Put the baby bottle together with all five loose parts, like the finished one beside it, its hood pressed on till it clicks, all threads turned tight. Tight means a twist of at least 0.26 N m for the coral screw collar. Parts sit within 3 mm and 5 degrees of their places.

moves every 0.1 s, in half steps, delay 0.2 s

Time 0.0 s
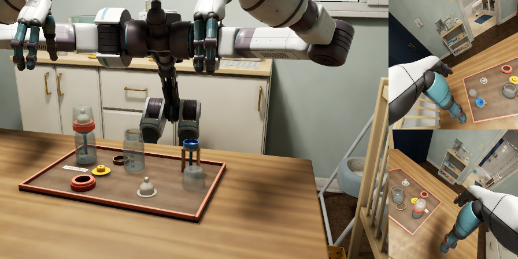C519 R397538504501600499489500401119t521486652i530630654m506630655e307530582 L508533466500600500511500599119t522514652i530370654m506370654e603529538

hold
R512500495500502500500t500503501i500497501m500496500 L509500490
R533500490500506500500t500507501i500493501m500493500 L526500475
R560504481500512500500t500510501i500490501m500490500 L546500455
R584510473500518500500t500510500i500490500m500490500e554478414 L563502436
R596514468500520500500t500510500i500491500m500489500e565448413 L573502425
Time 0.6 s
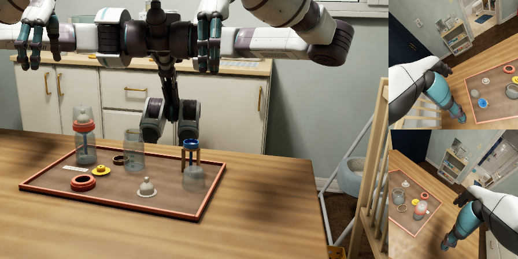C519 R403538502501600499484500401108t521494653i530621655m506623654e311529575 L512532461501600501511499599119t522514652i530370654m506370654e604530539

R600516466499522501500t500510500i500490500m500489500e570420423 L578500422e506506505
R599518468499522501500t500511500i500490500m500489500e574412430 L577498424e504502504
R599520471500520500500t500511500i500490500m500490500e583416432 L574496424e503498503
R599522468500520500500t500511500i500490500m500490500e588432432 L570498428
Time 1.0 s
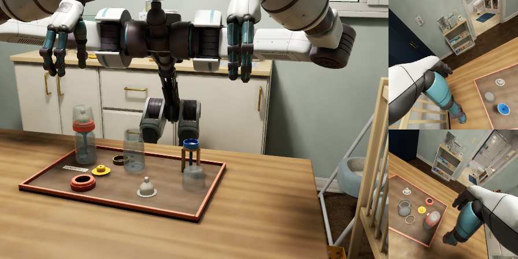C519 R424542495500600500469500405081t521507653i530608655m506609654e326515557 L528533445500600502511498599119t522514652i530370654m506370654e605531540

R599524468499522499500t500503500i500499500m500499500e597454428 L560500436
R599526468499522499500t501514499i500492499m500495499e603448437 L548502449
R597526467500520500500t499500500i500498500m500497500e606458439 L532498464
R598526469499520501500t500501500i500497500m500496500e609468442 L519496482
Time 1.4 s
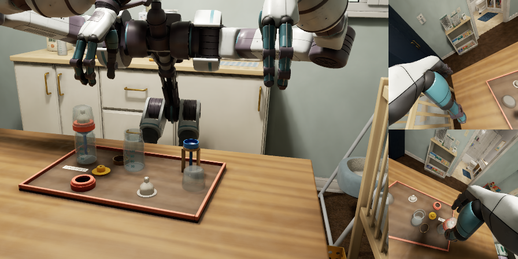C519 R445547488501600500454500411063t522517653i530600655m506602654e346503543 L541533432500600502511498599119t522514652i530370654m506370654e604531539

R598530472497520500500t500508499i500493499m500497500e611464452
R598530469497520500500t500501500i500499500m500499500e611470457
R596532468499520499500t500498500e612494456
R595538470500520500500e618488464
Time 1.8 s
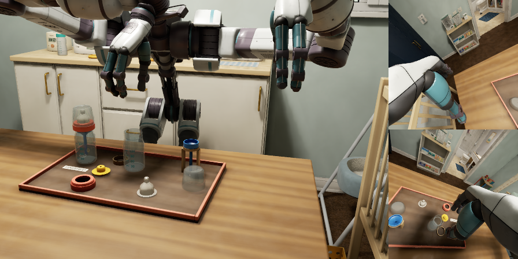C519 R466553482500600499441500419051t522524653i530594654m506597654e370495532 L544532430500600501511499599119t522514652i530370654m506370654e604530539

R593540468499520499500e618482474
R592542470497520500500e618500474
R589546473499518499500e609526472
R578552476499516499500e591534477
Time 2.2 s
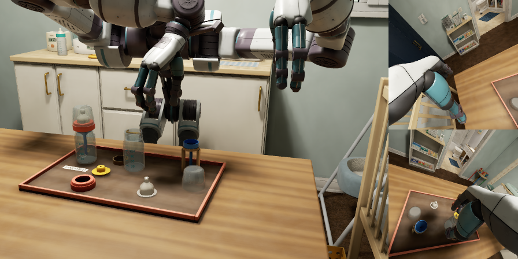C519 R486562475500600500429500429057t521519653i530597655m506597654e396494525 L544532430501600501511499599119t522514652i530370654m506370654e604531539

R561554480499512499500
R540546485499508499500
R521536492499504499500
R507522498
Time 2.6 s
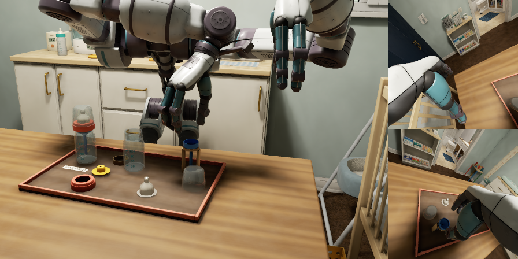C519 R500572471500600500423500436057t521519653i530597655m506597654e412501521 L544532429500600501511499599119t522514652i530370654m506370654e604531539

R500510500
R499502501500500500500
hold
Ri500499500
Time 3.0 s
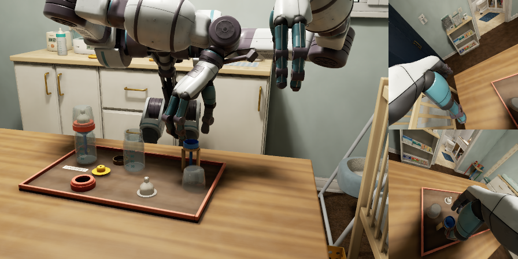C519 R500575470501600500422500437057t521519653i530597655m506597654e413503520 L544532430500600500511500599119t522514652i530370654m506370654e604531539

R501510499t500504500i500496500m500497500
R501528496t500507500i500493500m500493500
R500536497t500510500i500490500m500490500
R501528499t500511500i500489500m500489500e500530492
R500514500t500510500i500494500m500489500e501524493
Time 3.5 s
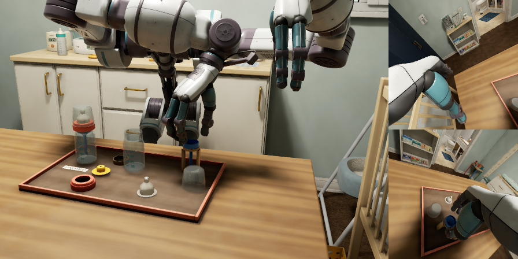C519 R500579470500600500422500437048t521524653i530591655m506592654e414506520 L544532430500600500511500599119t522514652i530370654m506370654e604531539

Rt500507500i500494500m500495500e500510497
Rt500499500i500498500m500500499
Rt500503499i500496499m500500499
Rt500508498i500494498m500498499
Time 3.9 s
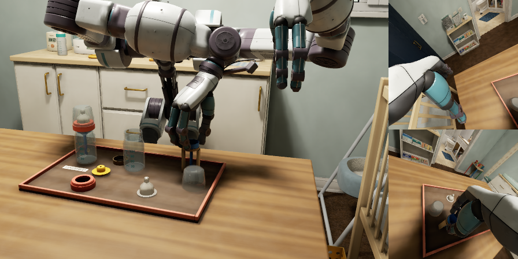C519 R500582470500600500422500437032t522531654i530583655m506584655e413509519 L544532430500600500511500599119t522514652i530370654m506370654e604531539

R500486500t500507498i500496498
R500462500t500507498i500495499m500496499
R500432500e504450514
R500408500t501506499e507420525
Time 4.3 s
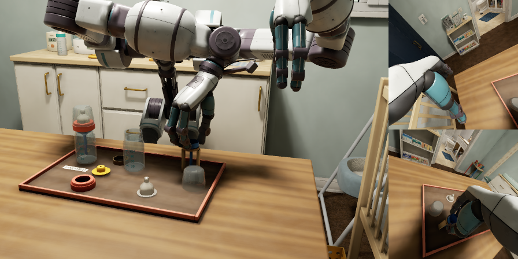C519 R500580470501600500422500437031t521531653i530582654m506584654e413507519 L544532429500600500511499599119t522514652i530370654m506370654e604531539

R493402502499502501500t501507499e499426526
R483414504499504501500e493446520
R455440505500508500500
R421460510501516499500t500506499i500497499
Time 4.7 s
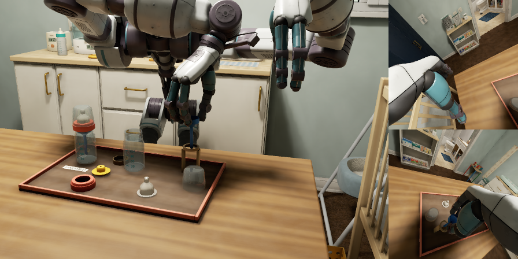C519 R500562470500600499422499438030t522532653i530580654m506584654e413493524 L544532430500600500511500599119t522514652i530370654m506370654e604531539

R396476514501522499500t500507499
R389486516500522500500t500508498i500496499m500496499
R395494515501520501500t500509498i500495499
R407502513501520501500t500510498
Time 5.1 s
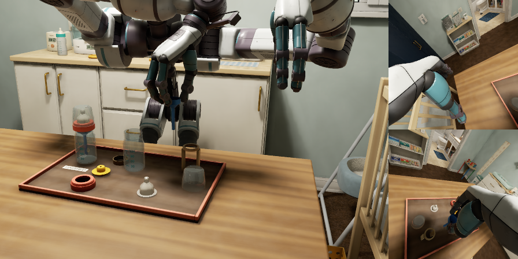C519 R483553472501600499415500448030t522532653i530580654m506584654e397489527 L544532429500600500511499599119t522514652i530370654m506370654e604531539

R430506509501516501500m501495499
R454510507501510501500e471486514
R473510503501506501500e492480512
Rt501508499
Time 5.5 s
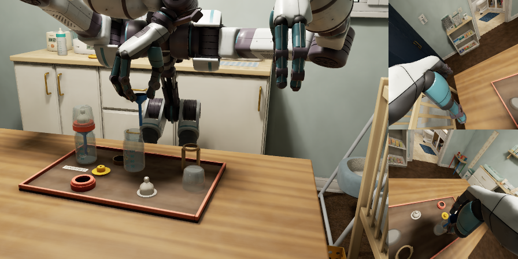C519 R465554475501600499409500458029t521532653i530580654m506584655e384488530 L544532430500600500511500599119t522514652i530370654m506370654e604531539

Rt501507499i499496499m500496499
Rt501506499i499497500
hold
R500500500i500497499
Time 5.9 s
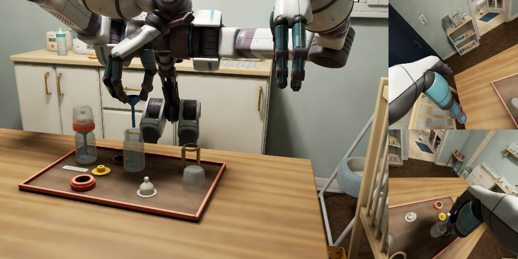C519 R463555475500600499408500460030t522532653i530580654m506583655e384487531 L544532430500600500511500599119t522514652i530370654m506370654e604531539

R500500500t500507499
R500504497 L500500500
R497514494
R498528496
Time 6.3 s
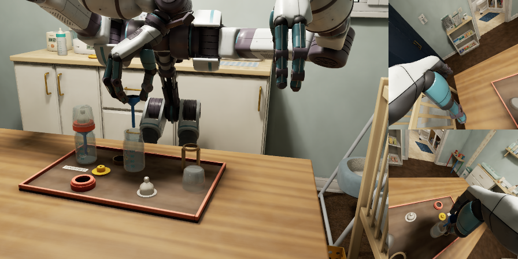C519 R463555475500600499408500460030t522532653i530580654m506583655e384487531 L544532430500600500511500599119t522514652i530370654m506370654e604531539

R499540499
R500554500
R500562500
R500562500
